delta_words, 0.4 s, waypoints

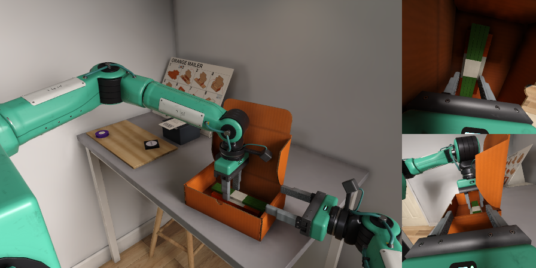R 180 444 533, -80 3 61, 61 0 80, 80. L 76 498 640, 0 100 1, -59 1 -80, 45. Base. Camera 525, -1 44 90, 100 2 0

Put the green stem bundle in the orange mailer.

R right 1 down 8 near 1 tipnear 1 tipright 1 open 1 L right 1 up 16 near 1 tipaway 0 B500500500
